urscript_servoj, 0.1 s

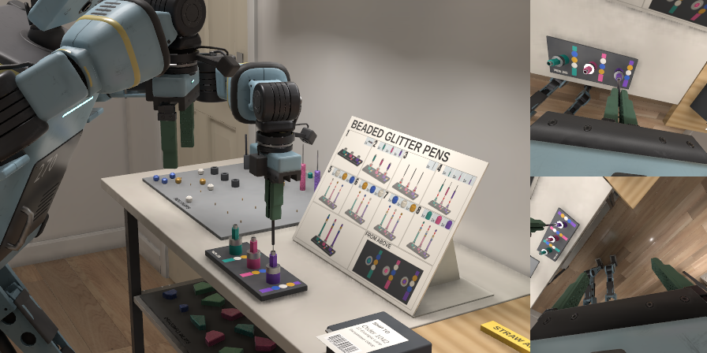R joints 143 57 -86 110 -67 109 -123, 424 -288 1133, 0 0 -100, 0 -100 0, 110. L joints 120 -3 -90 62 94 -91 100, 546 -62 956, -2 -1 -100, 58 -82 -1, 4. Torso joints 406. Base. Camera 688 -1443 1454, -11 95 -30, 99 11 0
servoj([2.4901, 0.9995, -1.4940, 1.9246, -1.1650, 1.9007, -2.1384]) # right
rq_move(0) # right
servoj([2.0922, -0.0509, -1.5753, 1.0834, 1.6459, -1.5924, 1.7521]) # left
rq_move(245) # left
set_torso([0.406])
set_base([0.000, 0.000, 0.0000])

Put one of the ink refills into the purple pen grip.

servoj([2.0673, -0.0500, -1.5855, 1.0873, 1.6265, -1.5727, 1.7544]) # left
rq_move(255) # left
